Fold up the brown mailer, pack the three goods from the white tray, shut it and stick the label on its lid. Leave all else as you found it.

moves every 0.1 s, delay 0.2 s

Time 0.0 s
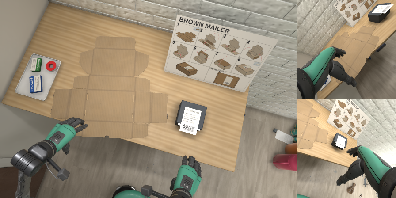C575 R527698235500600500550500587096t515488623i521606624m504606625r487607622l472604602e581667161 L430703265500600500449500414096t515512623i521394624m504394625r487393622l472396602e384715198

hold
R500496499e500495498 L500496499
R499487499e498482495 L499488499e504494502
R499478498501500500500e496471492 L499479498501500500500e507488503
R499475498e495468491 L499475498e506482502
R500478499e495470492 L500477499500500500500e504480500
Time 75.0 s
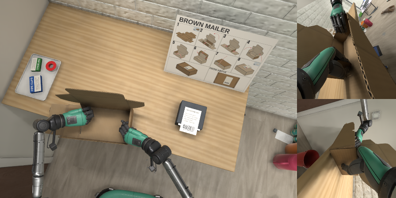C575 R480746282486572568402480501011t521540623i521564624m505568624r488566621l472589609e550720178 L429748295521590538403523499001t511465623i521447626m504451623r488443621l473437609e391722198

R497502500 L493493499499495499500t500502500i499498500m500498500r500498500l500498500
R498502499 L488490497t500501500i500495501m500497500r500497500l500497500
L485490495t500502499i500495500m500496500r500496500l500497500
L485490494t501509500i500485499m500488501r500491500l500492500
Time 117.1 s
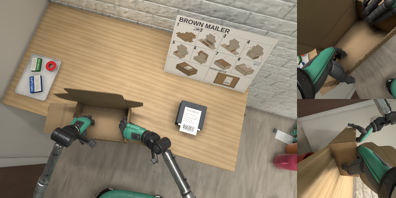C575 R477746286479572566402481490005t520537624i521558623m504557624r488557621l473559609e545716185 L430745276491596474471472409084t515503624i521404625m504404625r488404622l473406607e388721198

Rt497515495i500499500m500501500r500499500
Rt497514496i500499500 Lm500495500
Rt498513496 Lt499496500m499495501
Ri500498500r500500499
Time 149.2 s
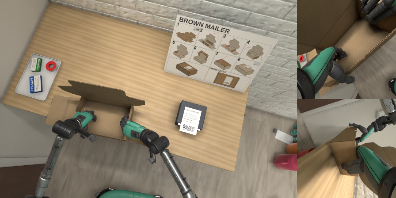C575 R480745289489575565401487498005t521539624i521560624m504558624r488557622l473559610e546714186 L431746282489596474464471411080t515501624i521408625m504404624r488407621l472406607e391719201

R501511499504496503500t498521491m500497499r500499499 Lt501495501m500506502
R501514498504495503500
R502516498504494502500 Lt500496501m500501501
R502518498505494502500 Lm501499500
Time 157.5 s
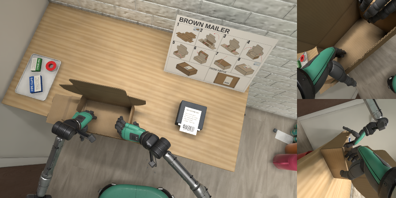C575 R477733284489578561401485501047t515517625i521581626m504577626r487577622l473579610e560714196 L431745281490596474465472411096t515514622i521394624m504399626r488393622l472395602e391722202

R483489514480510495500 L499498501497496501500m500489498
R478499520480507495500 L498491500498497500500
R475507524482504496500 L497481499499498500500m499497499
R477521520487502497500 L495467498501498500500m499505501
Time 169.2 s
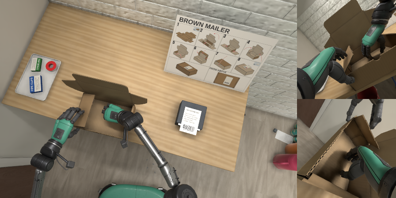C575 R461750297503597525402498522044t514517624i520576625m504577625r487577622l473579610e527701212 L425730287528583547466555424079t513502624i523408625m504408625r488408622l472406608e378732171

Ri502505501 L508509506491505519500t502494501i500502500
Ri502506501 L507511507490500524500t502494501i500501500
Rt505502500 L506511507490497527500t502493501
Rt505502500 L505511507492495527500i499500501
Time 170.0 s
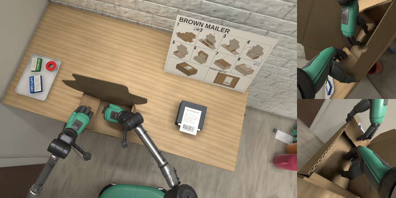C575 R461750297503597525402497522044t514518625i521576626m504577625r487577622l473579610e527701212 L428737288470592524445504416075t517499624i522409626m503409625r488408622l472406608e380722194

L498508502495500512500t498493501
Rt506500500 L495507499495505502500
L491505496495510493500
L487504495495514488500m501500500r500501500
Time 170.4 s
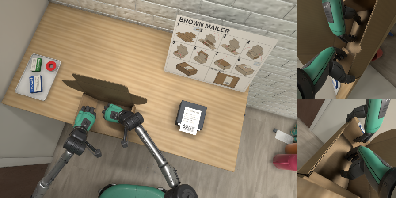C575 R461750297503597525402498522044t515518624i521578625m504577625r487577622l473579610e527701212 L428739288454587520445490417074t516497625i521408626m504407625r487407622l472406608e383721199

R500514500i501505501 L485503495493518486500t498498500m501501500
Rt506500501 L484503495490521485500t499502500r500504500
Rt506500501 L484503497488524486500t500505499
Rt506500501 L485503499488526487500m500501500r500506500
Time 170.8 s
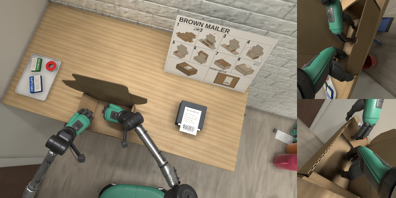C575 R461750297503597525402497521045t515517624i521577625m504577625r487577622l473579610e527701212 L424739285476595520424495435071t514493625i521408626m505407625r488404621l472406608e375719193

Ri500505501 L488503503489528490500
L492505508490529494500m499500500r500506501
L494507511490529497500
Ri501506501 L495507512491529498500r500504501
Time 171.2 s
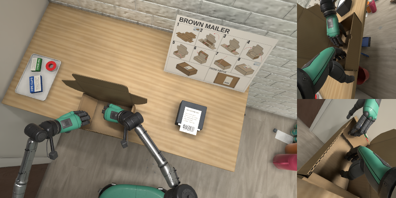C575 R461750297503597525402498521045t514517624i521576625m504577625r487577622l473579610e527701212 L420740284496599511404499472075t515498624i521408626m505408625r487407621l472406608e376714199

L497505509494521498500
Ri501507500 L499504505497510499500
hold
Lr500500501
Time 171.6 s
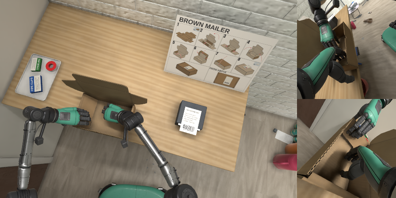C575 R461750297503597525402497521045t515517624i521576626m504577625r487577622l473579610e527701212 L419741287501600504400501503075t515498624i521408626m504408625r487410622l472406608e384708209

Rt507500501 Lt500498500m500501500r500502500l500504501
L500503504500500501500t500494500i500504500m500505500r500500499l500509502
L503505506500502500500r500499500l500509501
Rt507500500 L505505507500503499500t500494500i500504500m500499500l500506500
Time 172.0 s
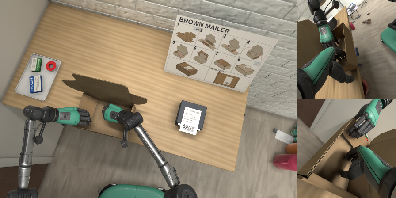C575 R461750297503597525402498521046t514517625i521579625m504577625r487577622l473579610e526701212 L419741287501600504400500503072t515496624i521409626m504409625r487410621l472411609e384708210

Ri500503501 L505505508500504499500t500495500i500504500m500498500l500505500
L505505508501504500500t500495500i500504500l500505500
Ri500502501 L505505508501504500500t500496500i500499500l500506500
Rt508501500 L505505508501503499500t500496500l500505500
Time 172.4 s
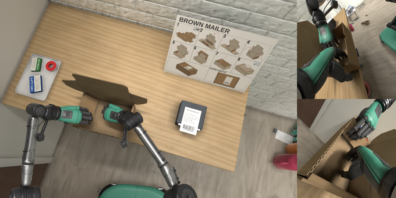C575 R461750297503597525402497521046t514516624i521578626m504577625r487577622l473579610e527701212 L421743289502600505400502509063t515489624i521414625m504409625r487409622l472420609e387707212

L505505508500503499500t500496500l500505500
Ri500502500 L505505507500504499500t500496500l500501500
L505505508501504499500t500497500
Ri500501500 L503505508501503500500t500499500i500501500m500501500l500491500
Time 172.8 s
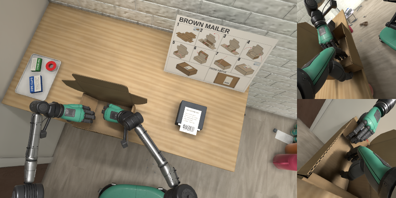C575 R461750297502597525402497521047t514516624i521578626m504577625r487577622l473579610e527701212 L424744292504600505401503514060t515484624i521411625m504408625r487409622l473425609e391705215

L502505508t500494499i500505500m500502500l500489500
Rt509502501 L501505508500501502500t500492499m500503500
L500505509500502502500t500490499i499506500m500503500
L500505509t499490499i499506500m500503500r500501500l500501500
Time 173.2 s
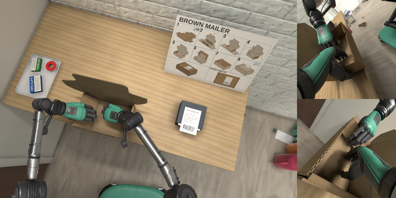C575 R460750297503597525402497521047t514516624i521578625m504577625r487577622l473579610e527701212 L425745294503600506402502517057t516483624i522413625m504410625r487409622l473414609e394703218

Ri501500500 L500505509500501501500t499489499i499506500m500503500
Rt509503500 L500505507500501502500t499488498i500507500m500503500
L500504506501501503500t499488498i500507500m500504500r500501500l500501500
Rt509503500 L499503505t498487498i500508500m500504500
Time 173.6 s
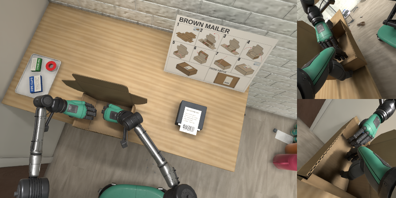C575 R460750297503597525402498521047t514516625i521578625m504577625r487577622l473579610e526701212 L424746297501600506402500519048t517478624i521417625m504414625r487409622l473415609e398699220

Ri500499501 L499502505501500502500t498486497i499508499m500504499r500502500l500501500
L498502505500500502500t498485497i499509499m500504500l500501500
Rt509504500 L498502504500500502500t497485496i500509498m500504499r500502500
Ri500499500 L499502504500500502500t497485496i500509499m500504500r500502500l500501500
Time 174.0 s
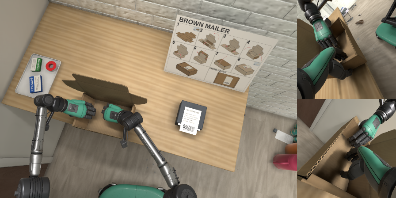C575 R460750297503597525402497521047t515516624i521578626m504577625r487577622l473579610e527701212 L423747298498600507402496520036t517472623i521423625m504419625r487411622l473417609e398698221

Rt510504500 L499502504501500502500t497485496i500509499m500505500r500502500
Rt510505500 L499501504501500502500t498485496i500509499m500504500r500503500l500501500
L499501504500500502500t497485495i500511498m500504499l500501500
Ri500498500 L498502505t497484495i499513498m500505499r500503500
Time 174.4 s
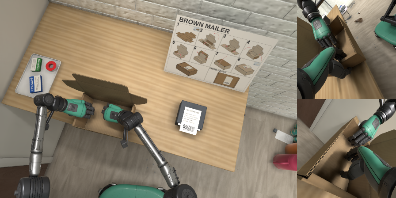C575 R460750297503597525402498521047t514516624i521578626m504577625r487577622l473579610e527701212 L421747298495600508402493519027t517467623i521426625m504424625r488414622l473418609e398698221

L498502505500500501500t497483494i499514497m500506499r500503500l500501500
Lt497482493i499514497r500503500l500502500
Ri501496500 Lt497481493i499516497m500507499r500504499
Lt498481492r500504499
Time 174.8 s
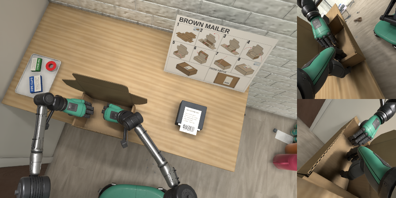C575 R461750297503597525402498521046t515517624i521579626m504577625r487577622l473579610e526701212 L421747299493599508402492519025t517465623i521426625m504424625r488417622l473419609e399696222

Lt498480492i500517496m500507498r500504500l499502500
Lt498478491i500518496m500508498r500504500
Ri501495499
Lt498476490i499519495r500504500l500502500
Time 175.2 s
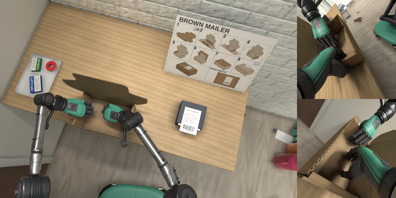C575 R461750297503597525402498521046t515517624i521578626m504577625r487577622l473579610e526701212 L421747299493599508402492519023t517464623i522427625m504425625r488422621l472421609e399696222

Rt510505500 Lt498475489m501508498r500504500l500503500
Lt498475489i499518495m501508498r500504500
Ri500497500 Lt498475488i499518495r500504499l500503500
Lt498475488i499517495m500507498r500504499l500503500
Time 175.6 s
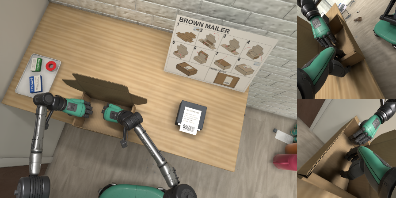C575 R460750297504597525402498521045t515516625i522576625m504577625r487577622l473579610e526701212 L420747299493599508402491519014t517460622i521433624m505430624r488427621l472424609e399696222

Lt499474487i500516494r500504500
Rt510507499i500499500 Lt501475488i500513496m500504500r500503500l500503500
Lt501474486i499514495m500504499r500503500
Ri500500501 Lt500482492i499509497m500502499l500501500
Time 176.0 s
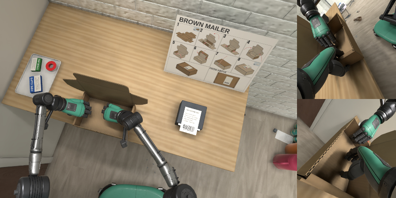C575 R461750297504597525402498521046t515515625i521575625m504577625r487577622l473579610e526701212 L420747299493599508402491519005t515457621i521438623m505436623r488432621l472427609e399696222

Rt510508499 L506501502500500499500t500496498i500502499m500500499r500499500l500499500
Ri500501501 L507501502500501498500t500501500i501499500m500499500r500497500l500498500
Rt510508500 L507501501500501497500t500501499i500498500m500498500r500496500l500497500
L506501501499501497500t499499499i500497500m500497500r500496500l500496500
